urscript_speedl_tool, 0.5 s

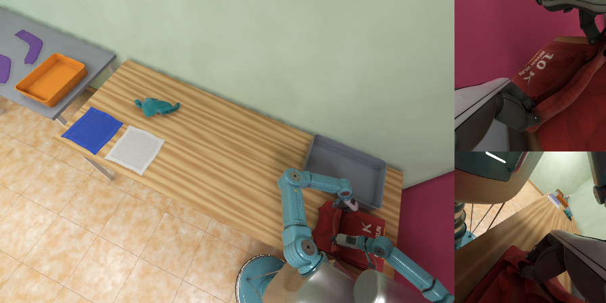R 648 1199 89, 1 100 0, -91 1 41, 2, tips 15 32 125, 21 47 125, 8 50 127. L 727 1199 263, 1 100 -1, -91 1 41, 2, tips 15 -33 125, 22 -50 126, 2 -49 127. Base. Camera 1296, 7 90 44, 100 -8 0

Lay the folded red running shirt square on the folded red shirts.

speedl(in_tool([0.001, 0.005, 0.007, -0.01, 0.00, 0.00]), a=5) # right
rq_move(255) # right
set_thumb([0.000, 0.000, 0.000]) # right
set_index([0.000, 0.000, 0.000]) # right
set_middle([0.000, 0.000, 0.000]) # right
speedl(in_tool([-0.001, 0.004, 0.007, -0.01, 0.00, 0.00]), a=5) # left
rq_move(255) # left
set_thumb([0.000, 0.000, 0.000]) # left
set_index([0.000, 0.000, 0.000]) # left
set_middle([0.000, 0.000, 0.000]) # left
set_base([0.000, 0.000, 0.000])
